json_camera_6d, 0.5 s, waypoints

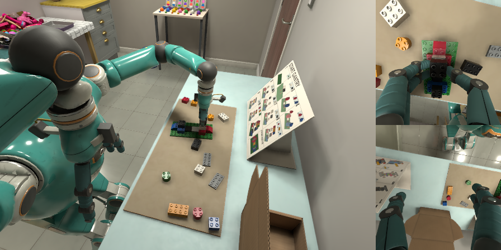R -163 98 389, -2 74 67, 3 -67 74, 126, tips 0 -75 146, 12 74 147, -12 74 147. L 66 -24 882, -1 72 70, -10 69 -71, 26, tips 0 21 144, 12 -21 146, -12 -21 146. Base. Camera 1454, 2 -74 -67
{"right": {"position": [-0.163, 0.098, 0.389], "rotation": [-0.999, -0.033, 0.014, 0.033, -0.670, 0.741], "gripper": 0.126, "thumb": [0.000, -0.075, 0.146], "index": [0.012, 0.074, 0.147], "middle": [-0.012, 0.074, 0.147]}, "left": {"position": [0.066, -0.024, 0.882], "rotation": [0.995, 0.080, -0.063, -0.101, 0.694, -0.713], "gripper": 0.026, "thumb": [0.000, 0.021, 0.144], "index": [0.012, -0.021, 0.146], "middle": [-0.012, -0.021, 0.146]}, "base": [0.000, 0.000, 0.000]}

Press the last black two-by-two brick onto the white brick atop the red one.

{"right": {"position": [-0.163, 0.098, 0.389], "rotation": [-0.999, -0.034, 0.014, 0.033, -0.670, 0.742], "gripper": 0.126, "thumb": [0.000, -0.075, 0.146], "index": [0.012, 0.074, 0.147], "middle": [-0.012, 0.074, 0.147]}, "left": {"position": [0.066, -0.022, 0.884], "rotation": [0.995, 0.081, -0.062, -0.101, 0.695, -0.712], "gripper": 0.011, "thumb": [0.000, -0.001, 0.136], "index": [0.012, -0.004, 0.140], "middle": [-0.012, -0.004, 0.140]}, "base": [0.000, 0.000, 0.000]}
